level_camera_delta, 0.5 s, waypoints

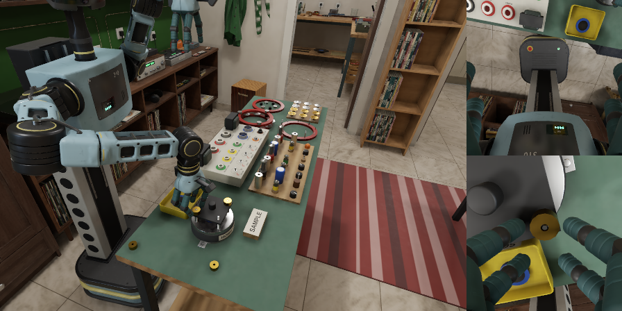R -108 577 585, 0 100 0, -60 0 -80, 31, tips 18 -23 131, 19 24 132, -19 21 131, -19 -21 131. L -130 170 852, 0 100 0, -19 0 -98, 112, tips 19 66 131, 19 -66 131, -19 -66 131, -19 66 131. Base. Camera 680, 2 56 83, 100 -3 0

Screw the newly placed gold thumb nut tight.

R496500485499404501484t501509498i500487497m500489497r500511497 L500500500500500500500 B500500500
